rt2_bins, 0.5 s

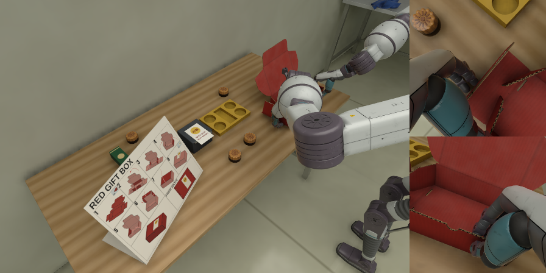R 590 -49 836, 0 26 -96, 100 2 1, 0, tips 22 51 151, 30 68 153, 7 69 152. L 616 175 846, -8 -66 -75, -30 -70 65, 95, tips 21 -2 154, 30 -120 154, 6 -115 155. Base. Camera 189 1099 1697, 52 -46 -72, -69 -72 -4

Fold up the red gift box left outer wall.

0 128 128 128 128 128 128 255 128 128 128 128 128 128 128 128 128 120 122 138 131 127 129 74 128 126 128 128 129 128 128 129 128 128 128 128
